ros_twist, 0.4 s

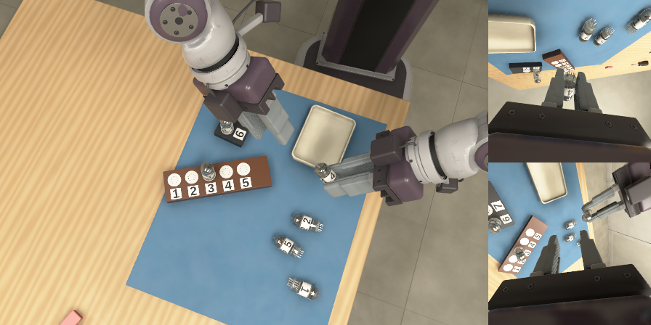R 475 -202 183, 19 52 -83, 19 81 55, 35. L 502 -92 107, 23 -72 -66, 95 1 32, 21. Camera 690 -184 756, -27 -7 -96, -24 97 -1

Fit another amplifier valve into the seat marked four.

right_twist: {linear: {x: -0.002, y: 0.027, z: 0.001}, angular: {x: 0.42, y: 0.90, z: -1.45}}
right_gripper: {position: 0.035}
left_twist: {linear: {x: -0.021, y: -0.009, z: 0.014}, angular: {x: -0.19, y: -0.06, z: -0.04}}
left_gripper: {position: 0.015}
